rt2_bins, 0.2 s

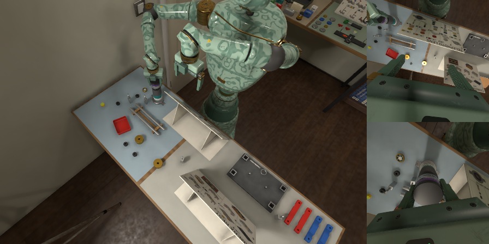R 406 -316 956, -1 1 -100, -61 79 1, 59. L 476 -3 1294, 0 0 -100, 0 100 0, 110. Base. Camera 924 343 1941, -38 -30 -87, -66 75 2

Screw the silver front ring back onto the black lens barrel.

0 127 128 122 128 128 128 142 128 128 128 128 128 128 0 128 128 128
